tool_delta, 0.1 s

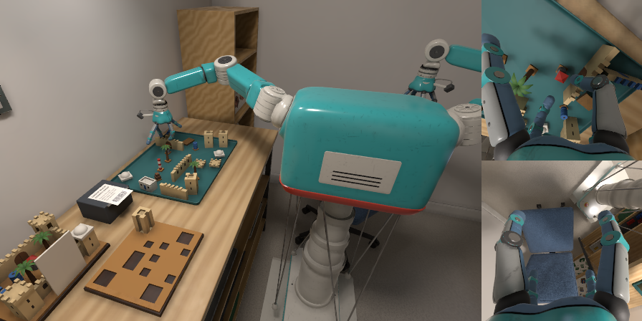R 679 371 956, 0 100 0, -96 0 27, 126, tips 0 -73 123, 72 0 123, 0 72 123, -72 0 123. L -329 540 1025, 0 100 0, -85 0 53, 38, tips 0 26 123, 96 0 109, 0 -26 123, -96 0 108. Base. Camera 632, 1 54 84, 100 -1 0

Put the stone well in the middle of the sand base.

R500500500 L500499536499500501501t500500500i500500500m500500500r500500500
